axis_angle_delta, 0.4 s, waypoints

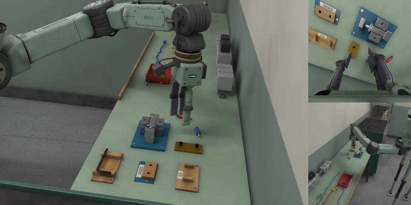R 745 -25 91, 1 -1 -100, -31 95 -1, 46. Base. Camera 691 -896 543, -2 90 -44, 100 5 6

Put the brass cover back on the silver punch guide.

position: 2.5 -2.6 -3.7; rotation: 0.02 0.01 -1.00 24.1
base: 0.0 0.0 0.0
